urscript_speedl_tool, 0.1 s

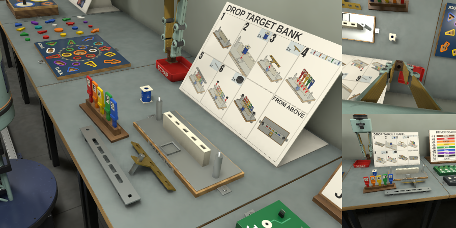R 26 371 958, 0 100 -2, -52 2 85, 28. Base. Camera 506, 3 54 84, 100 -6 0

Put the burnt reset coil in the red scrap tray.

speedl(in_tool([-0.144, 0.162, 0.063, 0.00, 0.00, 0.00]), a=5)
rq_move(255)
set_base([0.000, 0.000, 0.00])
